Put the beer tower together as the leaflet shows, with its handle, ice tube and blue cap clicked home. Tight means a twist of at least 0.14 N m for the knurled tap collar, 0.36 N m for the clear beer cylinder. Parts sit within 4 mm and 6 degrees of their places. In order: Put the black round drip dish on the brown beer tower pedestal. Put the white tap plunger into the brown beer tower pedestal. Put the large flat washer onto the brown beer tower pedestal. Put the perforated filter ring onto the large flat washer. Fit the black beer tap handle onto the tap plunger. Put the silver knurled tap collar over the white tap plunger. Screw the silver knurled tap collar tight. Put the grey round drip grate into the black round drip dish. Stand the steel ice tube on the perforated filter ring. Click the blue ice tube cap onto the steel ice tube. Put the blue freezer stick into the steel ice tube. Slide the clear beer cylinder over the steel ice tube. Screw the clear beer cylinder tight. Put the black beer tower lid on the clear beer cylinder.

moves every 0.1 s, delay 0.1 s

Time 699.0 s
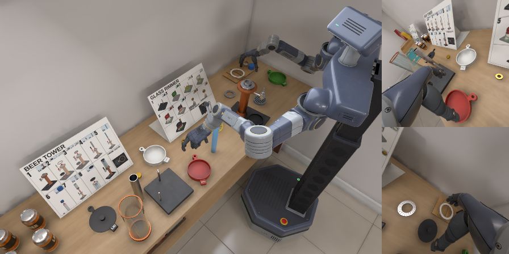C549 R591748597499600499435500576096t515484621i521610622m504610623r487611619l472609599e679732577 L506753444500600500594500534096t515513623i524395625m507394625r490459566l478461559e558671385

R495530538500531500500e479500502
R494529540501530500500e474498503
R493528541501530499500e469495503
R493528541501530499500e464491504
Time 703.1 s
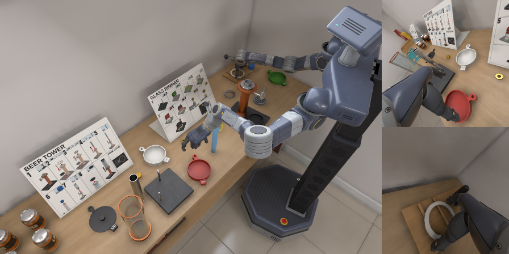C549 R584788634501600500526500597096t515484621i521610622m504610623r487611619l472608600e649730575 L506753444500600500594500534096t515513623i524395625m507394625r490459566l478461559e558671385

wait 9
Rm499500499
hold
hold
Rt500504502i500496502m500496502r500494502l500493504
Rm501497502
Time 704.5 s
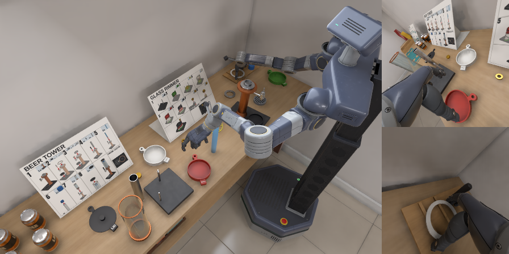C549 R584790634500600500526500597096t515484621i521610622m503610623r487611619l472608600e649730575 L506753444500600500594500534096t515513623i524395625m507394625r490459566l478461559e558671385

Rt500504502i500496502m501497502l500495503
R501500499t500504502i500496502m501495502r500496501
Rt499500500r500494500l500501500
Rt500499500i500501500m500495501
